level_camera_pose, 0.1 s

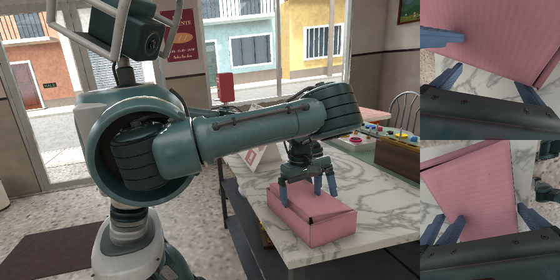R 242 436 681, 4 100 3, -96 4 -28, 110. L 342 472 765, 12 95 -29, -26 31 91, 110. Base. Camera 530, -3 30 95, 99 11 0
R560609420504600503404504472110 L586618441512595471474531591110 B500500500

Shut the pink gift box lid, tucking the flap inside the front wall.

R560611420500600501404501472110 L587613442512595471473531591110
